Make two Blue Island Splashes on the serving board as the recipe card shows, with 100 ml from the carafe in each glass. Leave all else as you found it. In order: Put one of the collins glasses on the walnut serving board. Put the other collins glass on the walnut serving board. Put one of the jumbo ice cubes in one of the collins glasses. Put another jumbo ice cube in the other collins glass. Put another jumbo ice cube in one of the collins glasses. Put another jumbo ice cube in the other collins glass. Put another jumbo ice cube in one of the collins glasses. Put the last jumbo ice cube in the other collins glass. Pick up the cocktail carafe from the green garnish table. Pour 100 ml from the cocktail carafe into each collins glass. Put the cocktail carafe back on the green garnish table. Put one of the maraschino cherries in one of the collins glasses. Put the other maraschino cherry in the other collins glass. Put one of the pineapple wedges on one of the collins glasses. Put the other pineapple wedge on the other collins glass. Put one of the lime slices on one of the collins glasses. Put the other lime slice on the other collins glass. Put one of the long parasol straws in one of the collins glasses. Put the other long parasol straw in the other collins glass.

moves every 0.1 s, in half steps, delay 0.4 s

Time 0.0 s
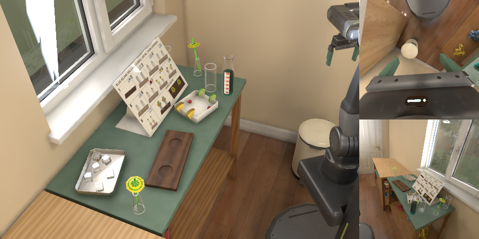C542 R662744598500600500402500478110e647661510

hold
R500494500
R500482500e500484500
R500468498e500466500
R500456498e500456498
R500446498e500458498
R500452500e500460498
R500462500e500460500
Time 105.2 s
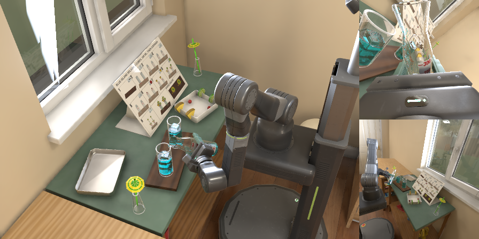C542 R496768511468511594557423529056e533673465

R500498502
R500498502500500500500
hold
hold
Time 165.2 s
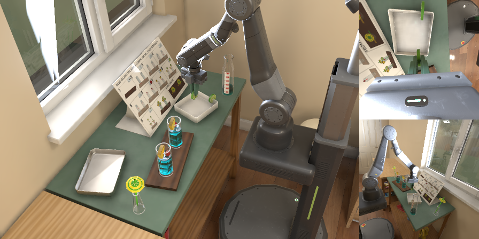C542 R501771588500600500582500442007e547643548

R477462398498486500500
R475464399498486500500
R473466399498488500500
R468472398498488500500
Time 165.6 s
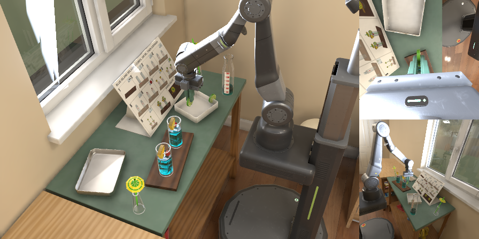C542 R497763569500600501586501450007e555639536

R464476398498486500500
R455484402498486500500
R446494407498486500500
R441504416498488500500
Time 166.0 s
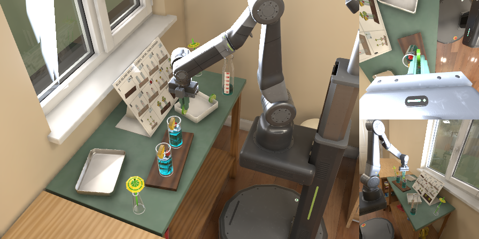C542 R491756547500600501591500459007e561638530

R443508428498490500500
R456514448498492500500
R473520470498494500500
R488526488
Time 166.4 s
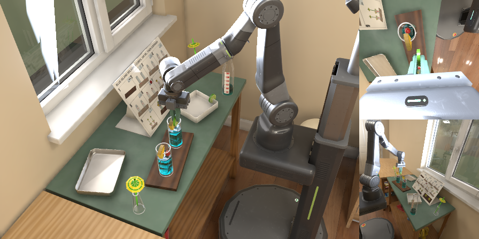C542 R481751523500600501595500470007e556639524

R497528496
R500518500
R502506502
R502500502
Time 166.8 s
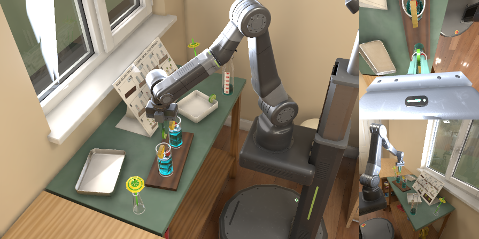C542 R472754511500600500597500475007e547642519

hold
hold
hold
hold
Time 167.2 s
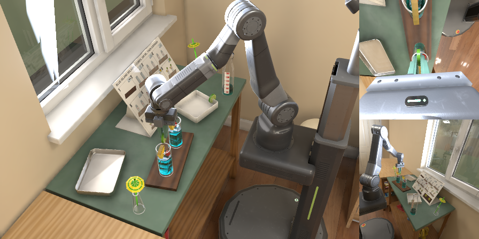C542 R471759510500600500597500476007e544643518

R503500504
hold
R503498504
hold
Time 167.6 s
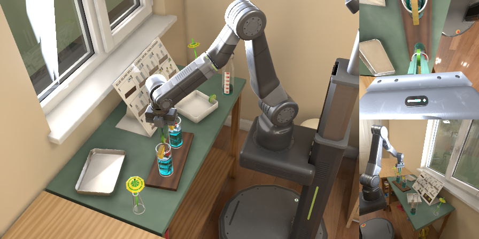C542 R471759510500600500597500476007e544643518

hold
R502510500
R502518500
R502520502
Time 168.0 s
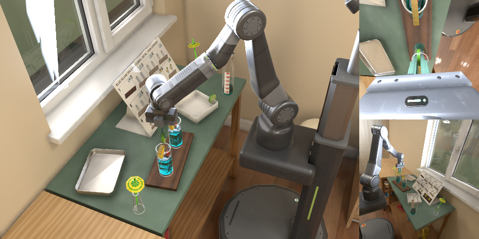C542 R471759510500600500597500476007e544643518

R502516502
R502510502
hold
hold
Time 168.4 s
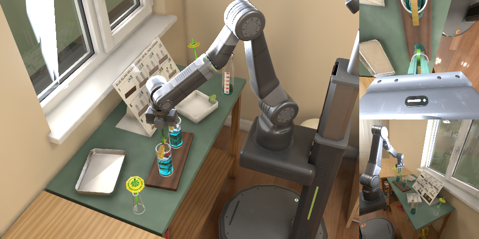C542 R471760510500600500597500476007e543644517

hold
R502506502
R502514502
R500518500
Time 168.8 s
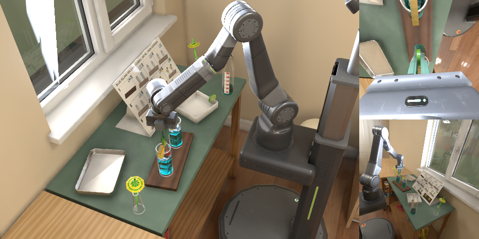C542 R471763510500600500597500476007e541645517

R502514502
R502508502
R502502502500500500516
hold
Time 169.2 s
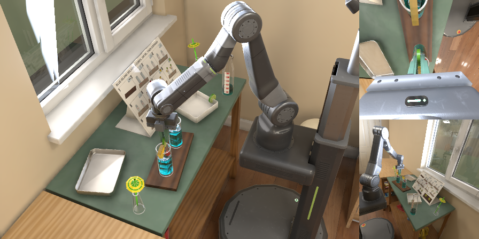C542 R471765510500600500597500476007e540645517

R502500502
hold
hold
hold
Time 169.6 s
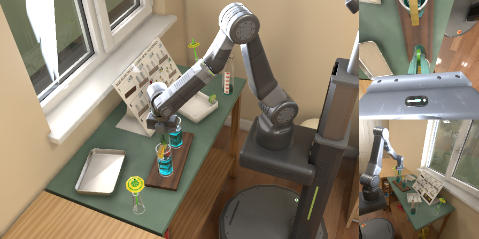C542 R471767510500600500597500476007e539646516

hold
hold
R502482500
R502464502
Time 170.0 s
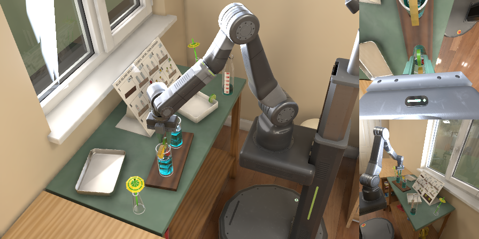C542 R471767510500600500597500476023e539646516

R507458507
R513460516502502500500
R527466534504506499500
R543472554504508499500
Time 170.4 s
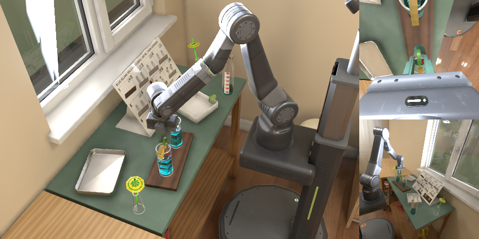C542 R471766510500600500597500476023e540645516

R556480575506512497500
R562486588507514495500
R563498594507514495500
R559510596508514497503
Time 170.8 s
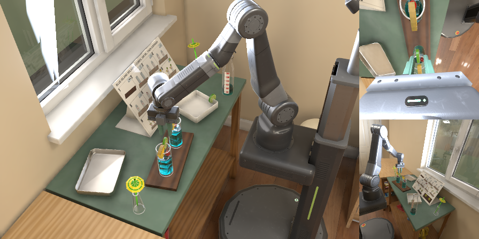C542 R474758514500600501597500474023e547642519

R553520599508514497500
R549528598507514495500
R545532598509516495500
R543534599509516495500
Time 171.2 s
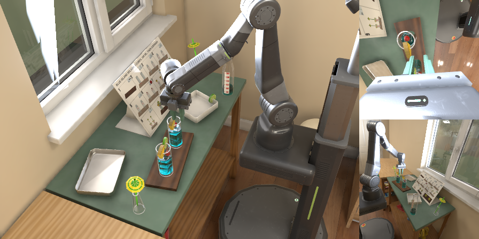C542 R487755532503600505594499465023e557639526

R543534599510514497500
R543534599508514497500
R543536599507514495500
R543536599509514495500
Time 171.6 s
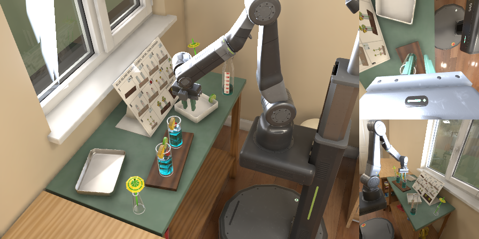C542 R497761553507599510589498454026e558638531

R543536599510514497500
R545534596508514497500
R545534596508514497500
R543534595510512497500
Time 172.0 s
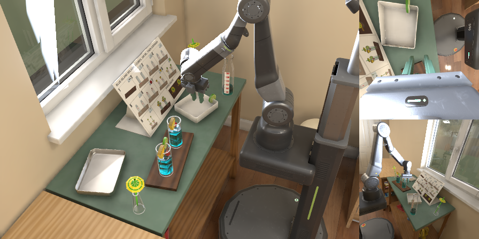C542 R507768575511598513583498445026e552640538

R537534583508510497500
R531534568506510497500
R519532544
R509526521504502499500
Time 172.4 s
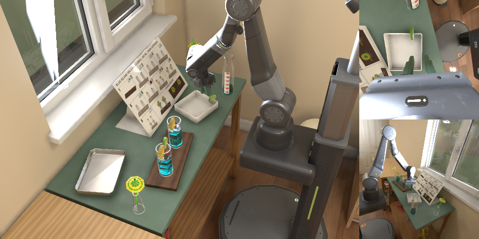C542 R515775593515597516578498437026e545644549

R503516506
R502506500
hold
hold
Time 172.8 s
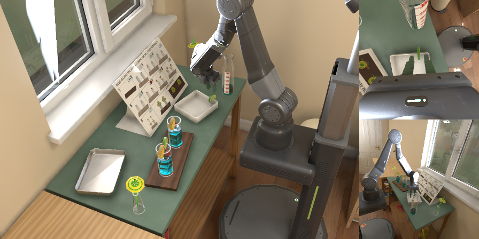C542 R523783611519596519572499431026e540649561

R500500500
hold
hold
hold
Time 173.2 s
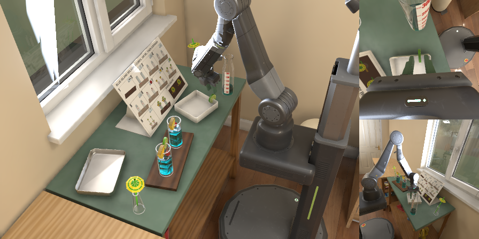C542 R523785612519596520572500431026e539650562

R502498498
R499498496
hold
hold
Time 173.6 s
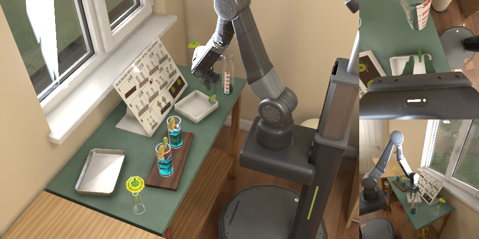C542 R523786612519596520572500431026e539650563

hold
R502510498
R502522498500500500497
R502532498
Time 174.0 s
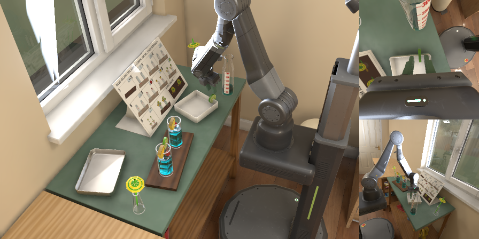C542 R523785612519596520572500431026e539650562

R502536498
R502532498
R502522498
R502510498
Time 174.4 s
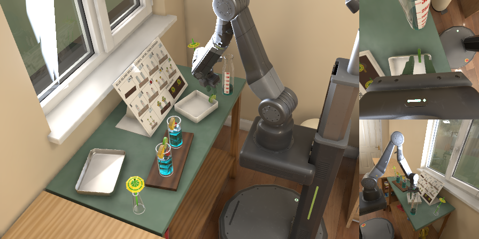C542 R523788612519596520572500431026e537651564

R500502500500500502493
R500500500
R502502498500500500494
R502500498
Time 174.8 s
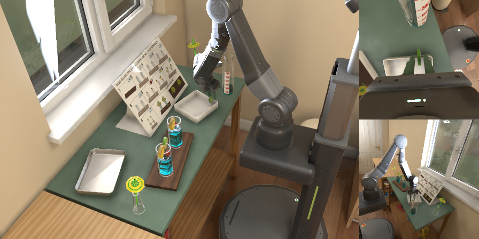C542 R523795611519596520572500431023e532655568

R502500500500500500497
hold
R500498498500500500497
hold
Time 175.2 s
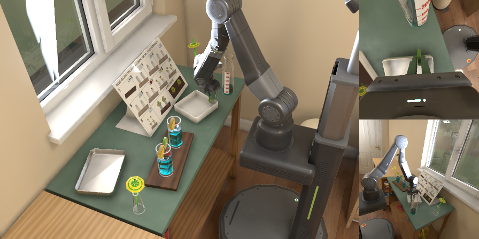C542 R523796611519596520572500431010e532656568

R502496498
R502486500
R502474500
R500464498
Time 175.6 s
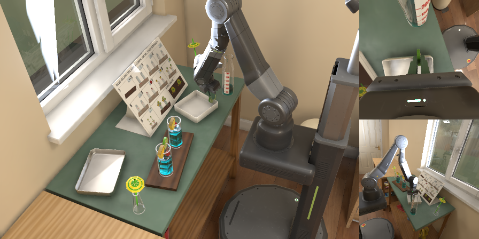C542 R523796611519596520572500431007e532656568

R499462494
R492462485500498500500
R482462472500494500500
R468460452500488500500
